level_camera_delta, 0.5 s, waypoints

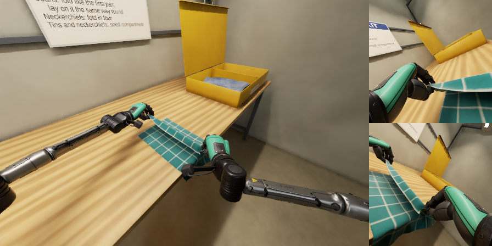R 82 393 358, -10 83 54, 8 -54 84, 0, tips 14 44 124, 25 49 125, 4 51 127, -13 47 122, -28 49 110. L -178 392 594, 33 77 55, -21 63 -75, 0, tips 15 -44 122, 21 -57 125, 4 -57 124, -13 -53 122, -28 -54 109. Base. Head 0 28. Camera 1290, 0 59 80, 100 0 0

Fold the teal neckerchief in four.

R463544456510500497500t504520491i494487494m501490495l500500500 L463545456499506504501t502491496i499509497m500502499 B500500500
